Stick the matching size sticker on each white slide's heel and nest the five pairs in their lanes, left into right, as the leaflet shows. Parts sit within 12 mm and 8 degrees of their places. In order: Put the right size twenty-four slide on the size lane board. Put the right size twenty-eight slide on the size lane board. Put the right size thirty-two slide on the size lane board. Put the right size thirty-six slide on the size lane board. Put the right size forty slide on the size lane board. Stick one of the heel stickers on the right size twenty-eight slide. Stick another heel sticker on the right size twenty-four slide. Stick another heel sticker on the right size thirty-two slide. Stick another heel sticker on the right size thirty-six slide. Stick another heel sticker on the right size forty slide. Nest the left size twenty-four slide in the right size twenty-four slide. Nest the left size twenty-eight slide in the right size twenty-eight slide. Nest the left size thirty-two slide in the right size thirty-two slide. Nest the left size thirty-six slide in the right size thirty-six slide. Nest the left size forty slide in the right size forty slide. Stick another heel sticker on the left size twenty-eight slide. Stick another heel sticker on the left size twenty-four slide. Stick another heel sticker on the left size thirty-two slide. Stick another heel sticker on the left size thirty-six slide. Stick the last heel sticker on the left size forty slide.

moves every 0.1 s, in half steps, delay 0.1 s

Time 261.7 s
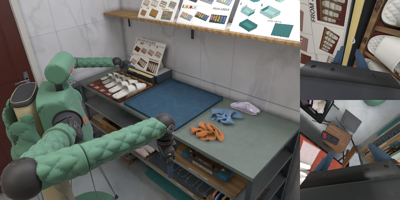C529 R502692450500600500477500597110e399625378 L449727808560559555457581460035e298674743

L516520507
L504504500
hold
hold
hold
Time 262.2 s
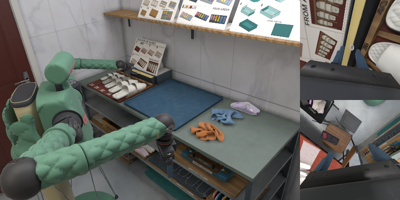C529 R501692450500600500478500597110e398625378 L452731809560558555458582461035e300675744

hold
L506504504502500500500
L511508511
L511508511
L507506510
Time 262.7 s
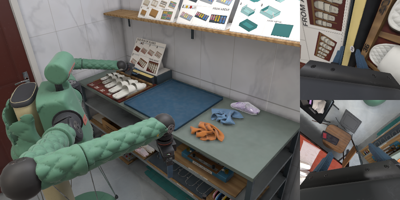C529 R501692450500600500478500597110e398625378 L454733812560557555457582462035e303675745

L504502504
L502498500
hold
hold
L500496498500500500465
hold
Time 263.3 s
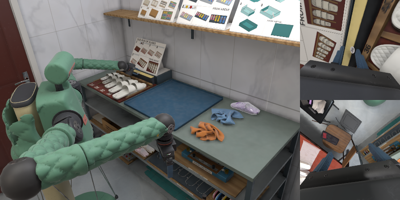C529 R501692450500600500478500597110e398625378 L455734813560557555457582461035e304675746

hold
hold
hold
hold
L498496498
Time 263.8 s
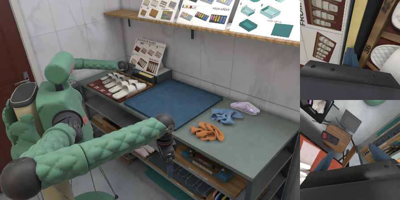C529 R501692450500600500478500597110e398625378 L455734813560557555457582461000e304675746

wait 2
L490468491
L481440481500500500510
L460438462498500502500
L439456444494500506500e443494475
L420474425491500510500e432494466
